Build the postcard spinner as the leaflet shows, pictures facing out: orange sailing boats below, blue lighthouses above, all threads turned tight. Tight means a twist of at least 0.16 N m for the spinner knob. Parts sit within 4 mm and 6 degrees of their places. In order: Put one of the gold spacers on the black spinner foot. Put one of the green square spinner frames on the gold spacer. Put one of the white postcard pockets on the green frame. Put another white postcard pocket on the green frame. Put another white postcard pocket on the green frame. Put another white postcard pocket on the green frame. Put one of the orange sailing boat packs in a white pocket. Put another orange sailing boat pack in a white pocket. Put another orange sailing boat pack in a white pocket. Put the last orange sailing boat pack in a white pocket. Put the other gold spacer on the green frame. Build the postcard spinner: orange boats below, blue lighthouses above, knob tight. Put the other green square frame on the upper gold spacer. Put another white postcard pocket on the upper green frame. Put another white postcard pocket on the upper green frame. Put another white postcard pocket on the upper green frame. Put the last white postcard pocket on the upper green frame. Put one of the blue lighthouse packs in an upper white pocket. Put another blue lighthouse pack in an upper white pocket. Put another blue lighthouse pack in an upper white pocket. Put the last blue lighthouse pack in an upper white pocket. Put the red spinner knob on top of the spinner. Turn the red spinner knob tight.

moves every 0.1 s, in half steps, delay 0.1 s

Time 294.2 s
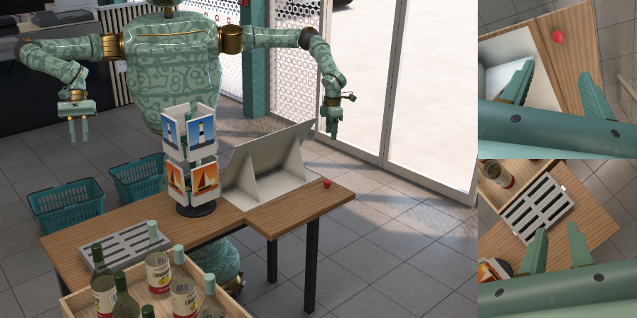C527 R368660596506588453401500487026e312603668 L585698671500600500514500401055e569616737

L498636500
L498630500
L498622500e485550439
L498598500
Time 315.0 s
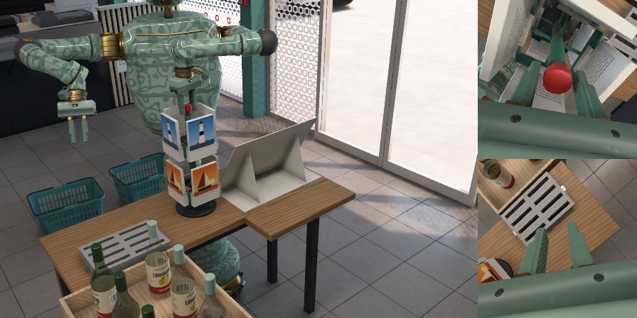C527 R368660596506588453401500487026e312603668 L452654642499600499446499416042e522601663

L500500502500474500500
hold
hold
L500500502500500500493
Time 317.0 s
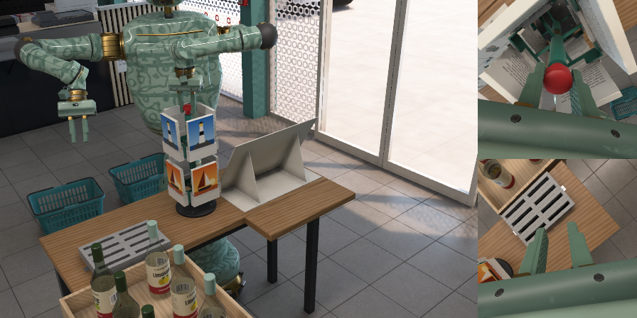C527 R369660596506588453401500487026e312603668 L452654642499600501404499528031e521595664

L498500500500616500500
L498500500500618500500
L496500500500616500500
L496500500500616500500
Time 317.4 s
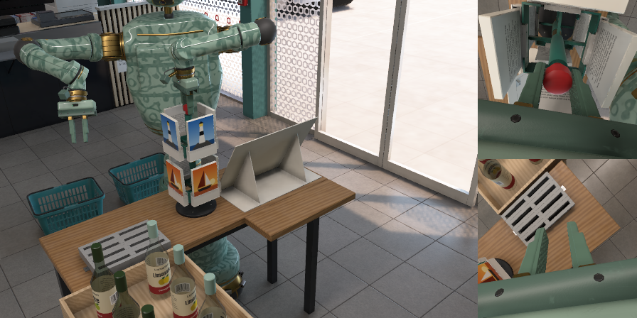C527 R369660596506588453401500487026e312603668 L453654642500600501458499591031e520591665

L496500502500616500500
L496500502500618500500
L496500502500616500500
L496500502500616500500
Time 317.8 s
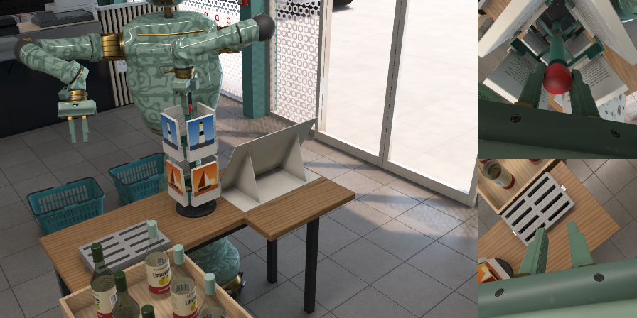C527 R369660595506588453401500487026e312603668 L453654642501600500540499592031e519588665

L496500502500616500500
L496500504500616500500
L496500504500616500500
L498500504500616500500
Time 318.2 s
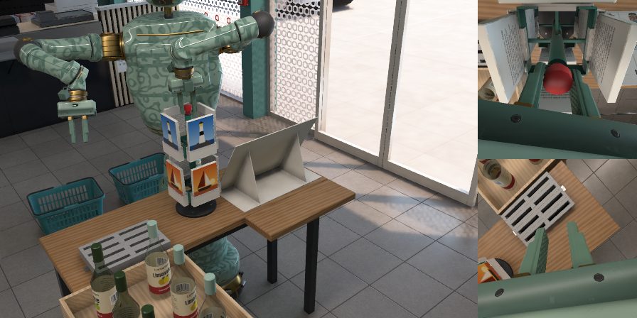C527 R368660595506588453401500487026e312603668 L452654642501600499595499531031e518586666

L498500504500616502500
L498500504500608502500
L498500504500570500500
hold
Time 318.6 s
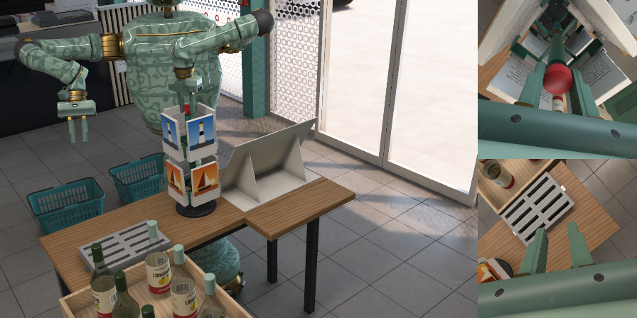C527 R368660595506588453401500487026e311603668 L452655642500600498587499451031e518584667

hold
hold
L500500504502500502511
hold
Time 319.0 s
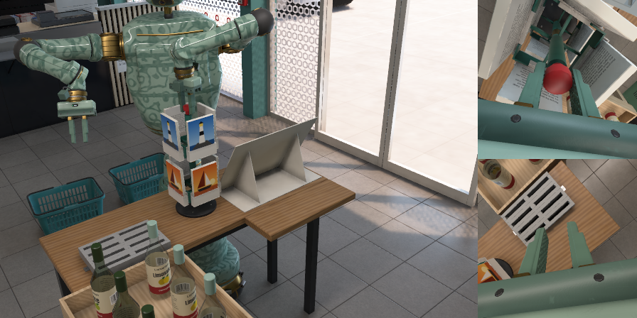C527 R368660595506588453401500487026e312603668 L452655642500600498581499441031e518584667

hold
hold
L500498502500474500500
L500498502500430498500
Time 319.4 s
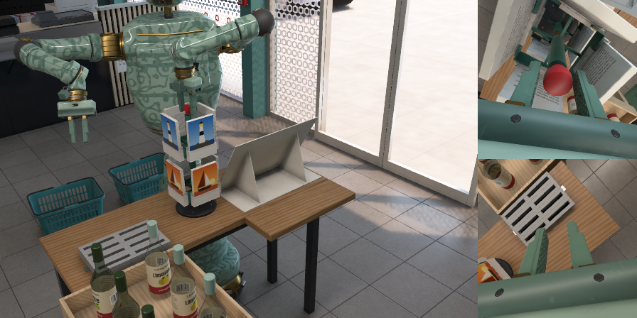C527 R368660596506588453401500487026e312603668 L452655642499600499582500442042e519584667

L500500502498396498500
L500500500498384498500
L500500500500382500500
L500500502500384500500
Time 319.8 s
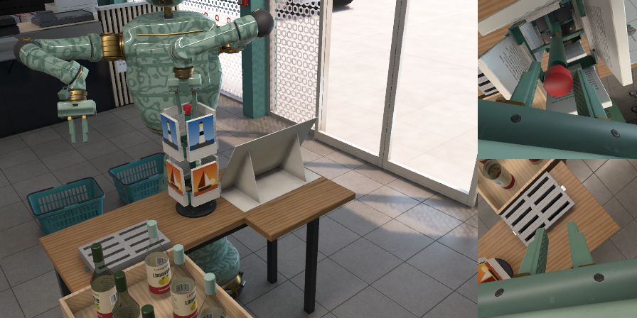C527 R368660596506588453401500487026e312603668 L452655642501600498599499513042e518585666

L502500502500384500500
L500498502500384500500
L500498502500384500500
L500500502498384500500e504516496
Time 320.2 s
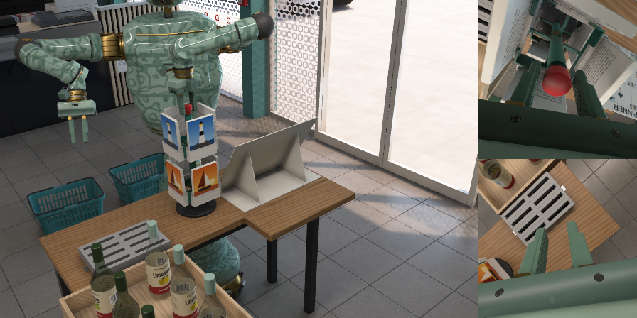C527 R368660596506588453401500487026e312603668 L452654642501600500556499583042e518587665

L500500500498384500500
L500500500500382500500
L500498502500384500500
L500498502500384500500
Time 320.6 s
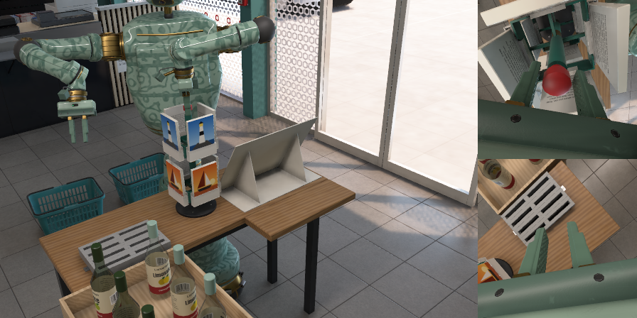C527 R368660596506588453401500487026e312603668 L452655642501600501474499597042e519590665

L500500502500384500500
L498500502500384500500
L498500500500384500500
L500498500498382500500
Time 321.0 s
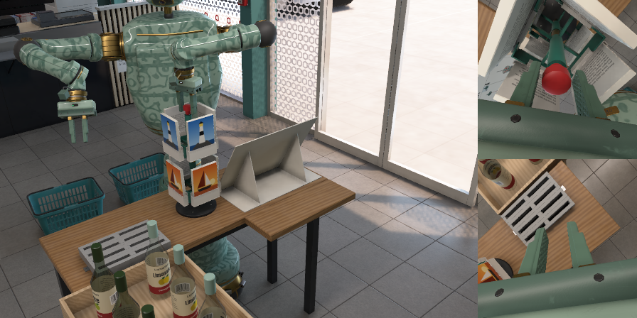C527 R368660596506588453401500487026e312603668 L452655642499600502410498545042e520593664

L500500500498384498500
L500500502500384498500
L500500500500384500500
L500500500498384500500
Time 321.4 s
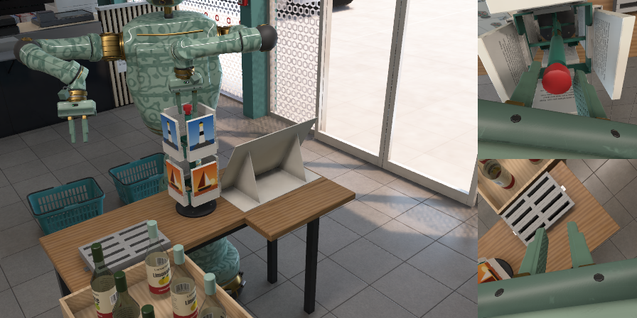C527 R368660596506588453401500487026e312603668 L452655642499600500408499462042e521597664

Re500500500 L500498502500384500500e502526496
L500498502500382500500
L500500500500408500500
L500500500500456498500
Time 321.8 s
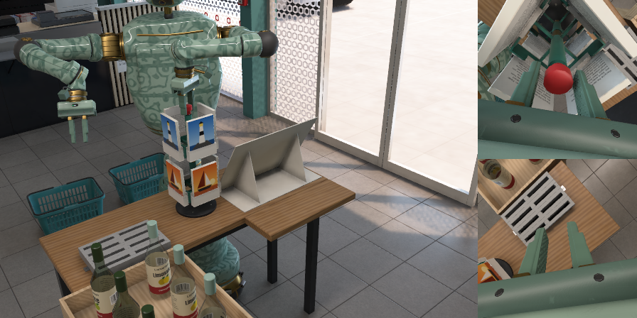C527 R368660596506588453401500487026e312603668 L452654642499600499467498406042e522602663

L500500502500488498500
hold
hold
L500500500500502502493
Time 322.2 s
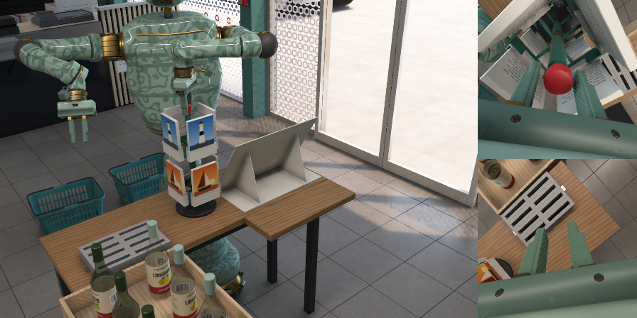C527 R368660596506588453401500487026e312603668 L452655642500600499478499403042e521603663

hold
L500498500500500500493
hold
L500498502498500500493
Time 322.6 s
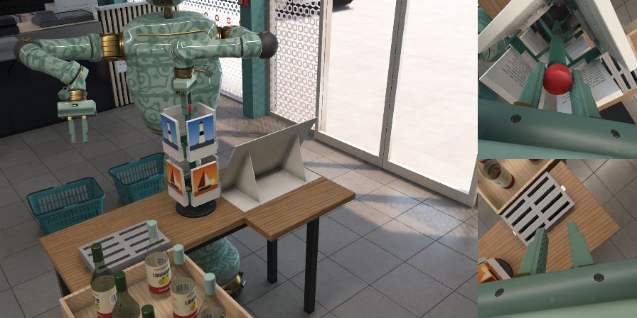C527 R368660595506588453401500487026e312603668 L452655642499600499477499403031e521603663

hold
L500498502500526500500
L500498502500572500500
L500498502500604500500
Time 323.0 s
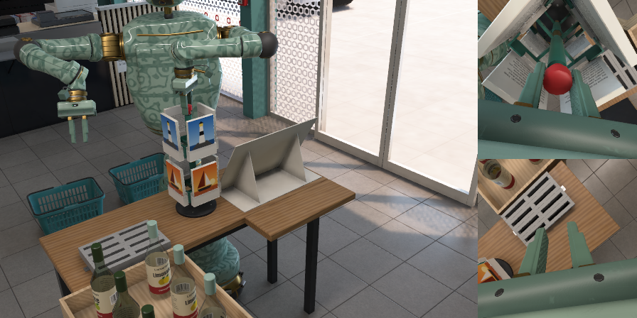C527 R368660595506588453401500487026e312603668 L452655642499600499464499407031e522602663

L500498502500616500500
L500498502500616500500
L500498502502616500500
L500498500502618500500
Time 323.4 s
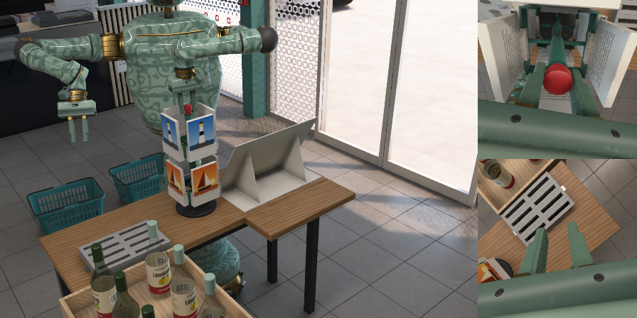C527 R368660596506588453401500487026e312603668 L452655642499600500407499463031e521598663

L498498500502618500500
L498498500500618500500
L498498500500616500500
L498498500500618500500
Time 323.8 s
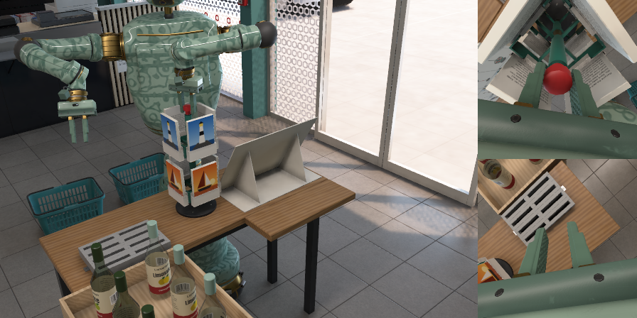C527 R369660596506588453401499487026e312603668 L452655642500600501412499547031e521594664

L498498500502618500500
L498500500502618500500
L496500500502618500500
L496500502502618500500
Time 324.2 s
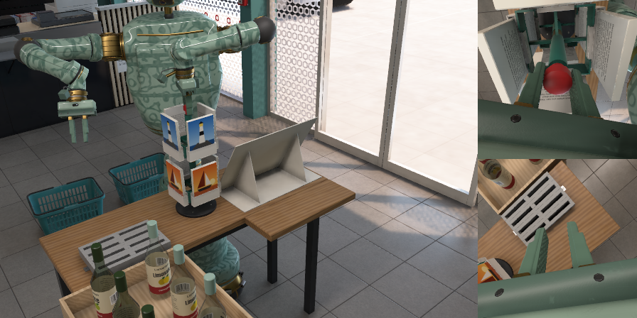C527 R369660596506588453401499487026e312603668 L453655642501600501477499597031e519590665

L496500502502618500500
L496500502502618500500
L496500502502618500500
L496500504502616500500
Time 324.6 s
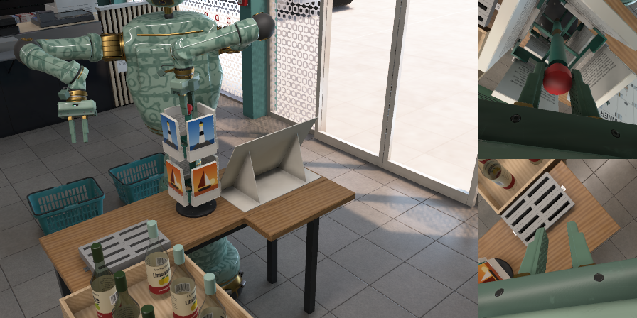C527 R369660595506588453401500487026e312603668 L453655642501600499558500581031e519587665

L496500504502618500500
L496500504502618500500
L498500504502616500500
L498500504502616500500
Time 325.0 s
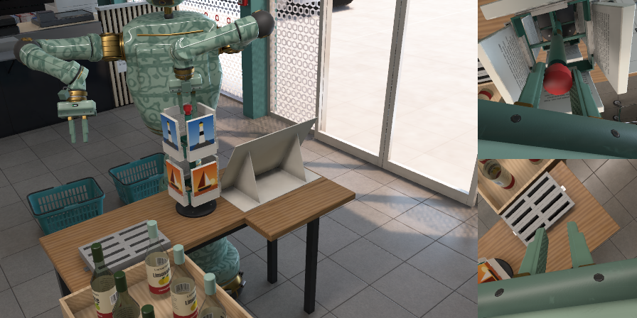C527 R368660595506588453401500487026e312603668 L452655642500600498600500509031e518585666

L498500504500616500500
L498500504500592500500
L500500504502548500500
hold
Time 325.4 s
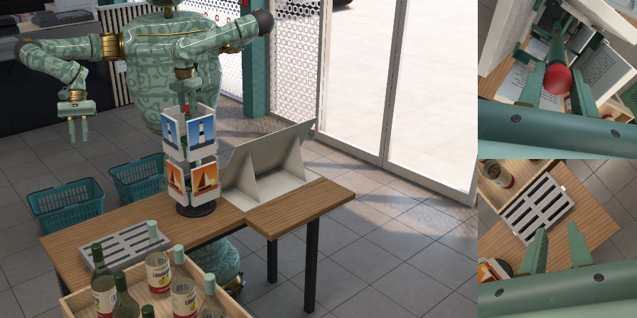C527 R368660595506588453401500487026e311603668 L452655642499600498581500441031e518584667

hold
hold
L500500504500500500511
hold
hold
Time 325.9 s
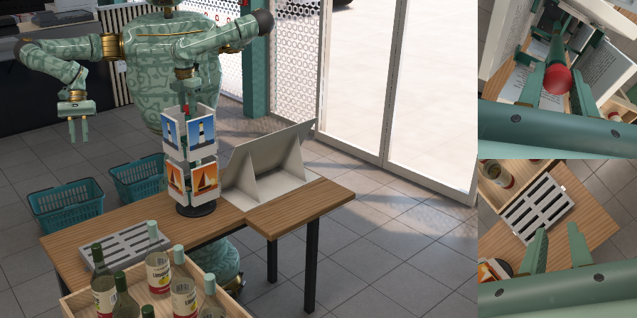C527 R368660595506588453401500487026e312603668 L452655642499600498579499439032e518584667

hold
L500498500500474500500
L500498500500430500500
L500500502500398500500
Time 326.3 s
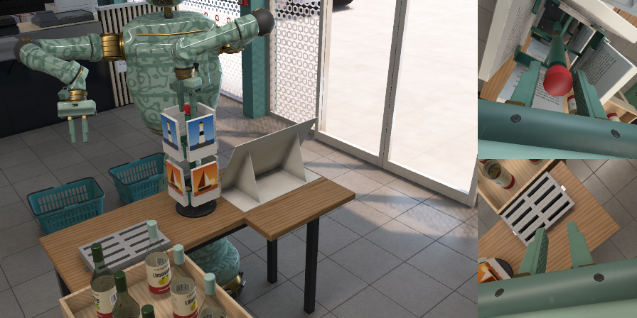C527 R368660596506588453401500487026e312603668 L452655642499600498583500445042e518584667

L500500502500386498500
L500498502500384498500
L500498502500386500500
L500500502500386500500
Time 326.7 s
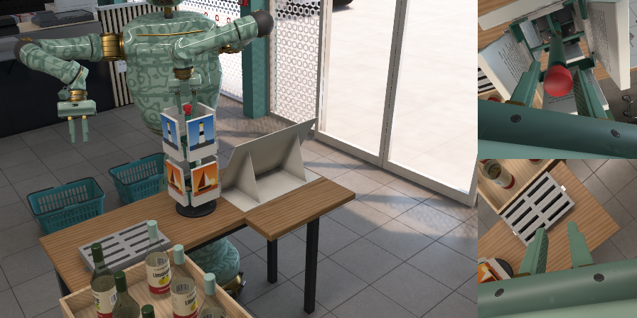C527 R368660596506588453401500487026e312603668 L452655642501600499598499520042e518585666

L502500500500384500500
L500500500500386500500
L500500502498386500500
L500498502498386500500
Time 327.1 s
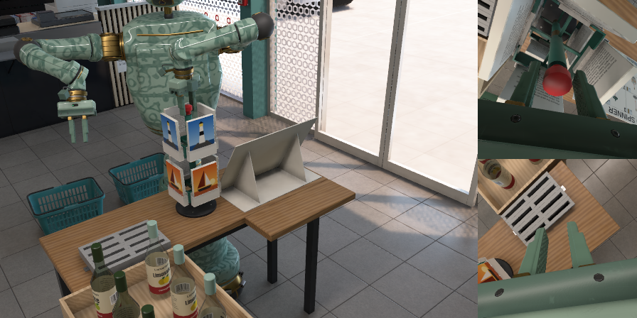C527 R368660596506588453401500487026e312603668 L452655642501600501551499586042e518587665

L500498502500386500500
L500500502500386500500e506520495
L500500502500384500500
L500500502500384500500
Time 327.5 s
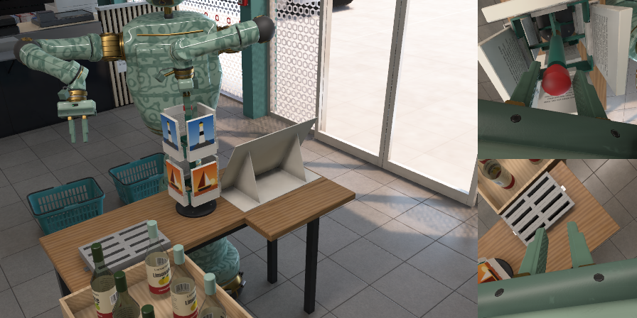C527 R368660596506588453401500487026e312603668 L452655642501600501470499595042e519590665

L498498500500386500500
L498500500498388500500
L500500500498386500500
L500500502500384500500
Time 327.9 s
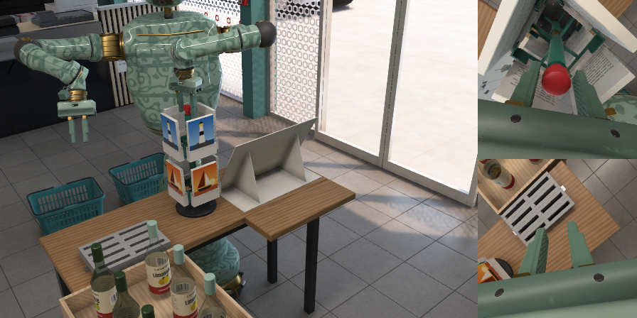C527 R368660596506588453401500487026e312603668 L452655642499600501409499542042e520594664

L500500502500384500500
L500498500500386498500
L500500500500386498500
L500498500498386500500
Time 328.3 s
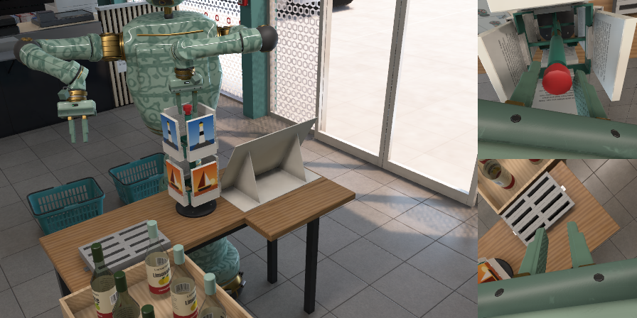C527 R368660596506588453401500487026e312603668 L452655642499600500408499460042e521598664

L500500502498386500500
L500500502500412500500
L500500502500454500500
L500498500
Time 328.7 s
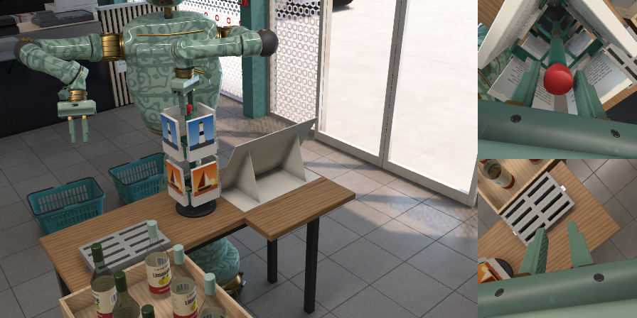C527 R368660596506588453401500487026e312603668 L452655642499600499462498407042e522601663

hold
hold
L500500502500500500493
hold
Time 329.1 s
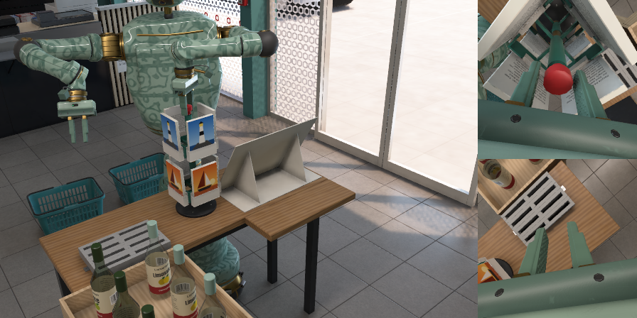C527 R368660596506588453401500487026e312603668 L452655642499600498468498405042e522602663

hold
L500498500500500500493
hold
L500500502500502500493
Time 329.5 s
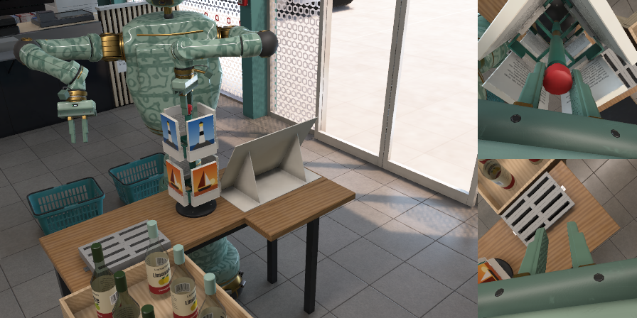C527 R368660595506588453401500487026e312603668 L452655642499600499468498405031e522602663

hold
L500500502500500500493
L500500502500524500500
L500500502500568500500
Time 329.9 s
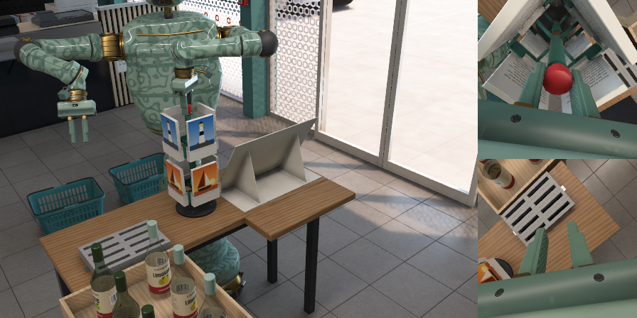C527 R368660595506588453401500487026e312603668 L452655642499600498466498406031e522602663

L500500502500600500500
L500500502502612500500
L500500502502614500500
L500500500500614500500
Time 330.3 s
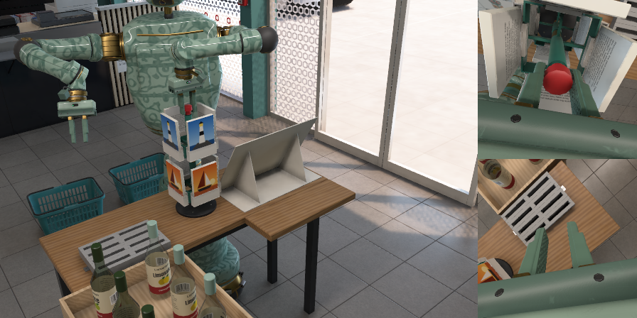C527 R368660596506588453401500487026e312603668 L452655642498600500412498452031e522598663

L500500500500612500500
L500500500502612500500
L498500500500614500500
L498500500500614500500
